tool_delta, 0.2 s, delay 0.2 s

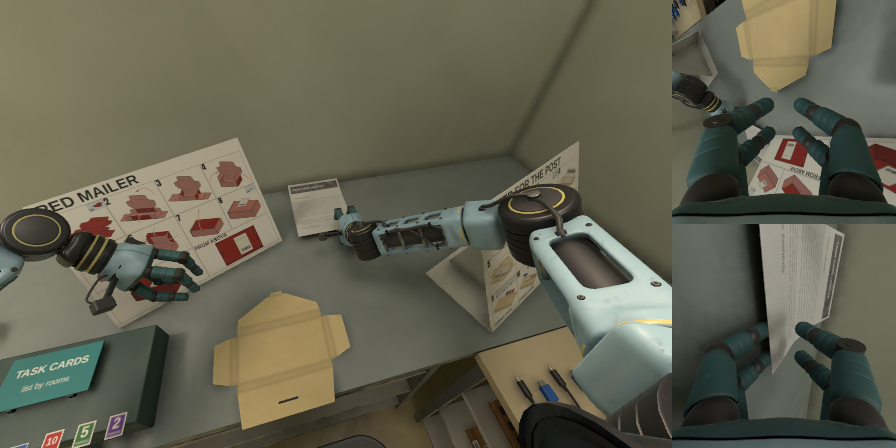R 23 576 549, -20 58 79, -14 -82 56, 23, tips 18 -20 131, 19 20 131, -19 20 131, -19 -20 131. L -285 456 273, 64 76 11, -75 65 -13, 20, tips 19 18 131, 19 -18 131, -19 -18 131, -19 18 131. Base. Head -14 46. Camera 1404, 0 73 69, 100 0 0

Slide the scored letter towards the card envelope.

R500501500500500500491t500504500i500495500m500495500r500505500 L500500500500500500501i500499500m500500500r500500500 B500500500
